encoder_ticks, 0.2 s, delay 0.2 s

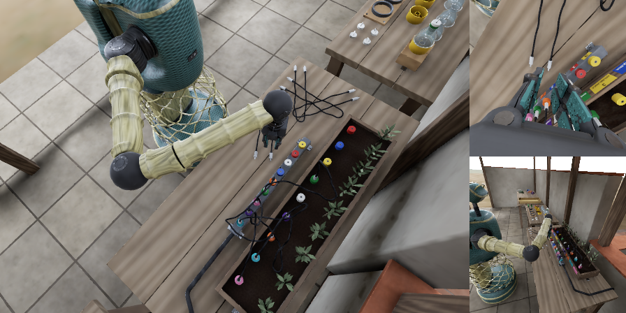R joints 98 45 95 105 99 99 -52, 720 -165 162, -1 0 -100, 92 39 -1, 26. Torso joints 512. Camera 931 -605 1100, -28 30 -91, 81 59 -5
3161,2558,3129,3243,3170,3172,1455,26,512

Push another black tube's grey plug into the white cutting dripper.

3150,2561,3126,3245,3155,3162,1392,26,512
